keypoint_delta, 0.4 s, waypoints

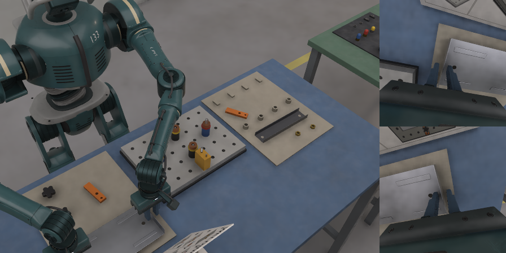R -292 1091 507, 0 100 0, -78 0 -62, 20. L -86 1081 669, -2 100 0, -79 -1 -62, 20. Base. Camera 1971, 2 72 69, 100 -3 0

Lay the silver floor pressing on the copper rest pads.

R500500500484500488516500512 L500511500515500512485500488 B500500500
